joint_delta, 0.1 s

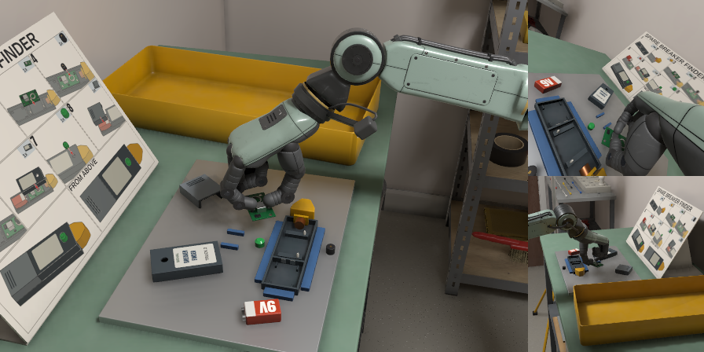R joints 20 3 97 16 -61 -24, 600 -116 44, 8 1 -100, 100 2 8, 1, tips 22 41 129, 25 69 131, 8 53 78, -13 50 69. Torso joints 791. Camera 722 608 600, -15 -81 -56, -98 18 0

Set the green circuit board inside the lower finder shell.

R442465551386511673499t501508497i502492496m500500500r500501499
